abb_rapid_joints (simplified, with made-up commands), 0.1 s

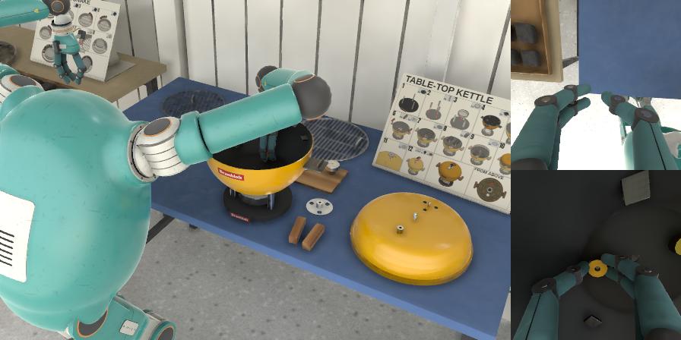R joints 123 81 -104 112 -79 71 35, 481 -268 121, 2 -1 -100, -95 -30 -2, 18, tips 0 -17 145, 12 15 145, -12 20 146. L joints 96 111 -54 123 -66 95 -48, 371 368 252, 0 -1 -100, 2 -100 1, 14, tips 0 16 145, 12 -15 146, -12 -15 146. Torso joints 404. Base. Camera -687 -913 987, 71 42 -57, 51 -86 -1
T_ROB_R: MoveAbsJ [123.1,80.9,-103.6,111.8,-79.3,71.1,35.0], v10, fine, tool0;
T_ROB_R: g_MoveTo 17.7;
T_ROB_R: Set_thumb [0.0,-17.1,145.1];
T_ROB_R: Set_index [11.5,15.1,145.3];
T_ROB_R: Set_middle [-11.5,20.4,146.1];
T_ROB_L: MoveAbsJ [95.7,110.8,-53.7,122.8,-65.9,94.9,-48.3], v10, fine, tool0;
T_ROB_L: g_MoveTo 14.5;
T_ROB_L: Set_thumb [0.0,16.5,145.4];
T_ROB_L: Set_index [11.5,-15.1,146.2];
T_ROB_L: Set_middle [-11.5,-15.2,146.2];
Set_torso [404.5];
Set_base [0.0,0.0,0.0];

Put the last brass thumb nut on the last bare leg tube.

T_ROB_R: MoveAbsJ [124.5,80.8,-105.1,112.7,-78.8,70.2,62.8], v60, fine, tool0;
T_ROB_R: g_MoveTo 3.0;
T_ROB_R: Set_thumb [0.0,-3.2,139.5];
T_ROB_R: Set_index [11.5,6.0,141.8];
T_ROB_R: Set_middle [-11.5,8.7,142.4];
T_ROB_L: MoveAbsJ [95.7,111.1,-53.7,122.8,-65.8,94.9,-48.6], v20, fine, tool0;
T_ROB_L: g_MoveTo 14.6;
T_ROB_L: Set_thumb [0.0,16.7,145.4];
T_ROB_L: Set_index [11.5,-14.8,146.4];
T_ROB_L: Set_middle [-11.5,-15.7,146.4];
Set_base [0.0,0.2,0.0];
